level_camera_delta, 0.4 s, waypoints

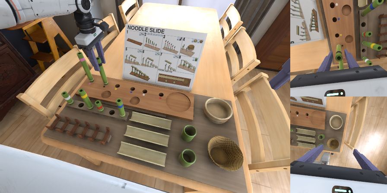R 359 206 184, 0 100 0, 97 0 -24, 128. L -222 405 517, 0 100 0, -26 0 -97, 49. Base. Head 14 52. Camera 1280, 0 79 62, 100 0 0

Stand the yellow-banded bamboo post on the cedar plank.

R500500500 L500490500500500500501 B500500500 E501499
